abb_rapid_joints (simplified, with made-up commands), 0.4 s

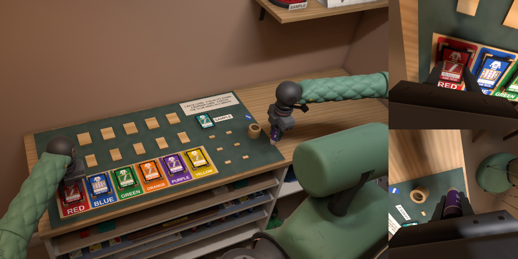R joints 115 76 -115 138 -87 85 -16, 508 -341 122, 0 0 -100, -98 22 0, 29. L joints 87 64 -93 107 -93 84 -150, 739 405 46, 0 -1 -100, -22 -98 0, 48. Torso joints 569. Base. Camera -132 600 1163, 55 -46 -69, -58 -81 7
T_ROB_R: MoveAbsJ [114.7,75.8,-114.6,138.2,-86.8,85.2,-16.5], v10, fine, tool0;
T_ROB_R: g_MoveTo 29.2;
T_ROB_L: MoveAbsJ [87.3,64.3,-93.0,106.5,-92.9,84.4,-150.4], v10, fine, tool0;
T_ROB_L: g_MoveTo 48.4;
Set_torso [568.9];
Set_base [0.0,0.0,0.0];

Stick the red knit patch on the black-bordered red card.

T_ROB_R: g_MoveTo 21.1;
T_ROB_L: MoveAbsJ [87.1,64.6,-93.0,106.0,-92.9,84.3,-151.2], v20, fine, tool0;
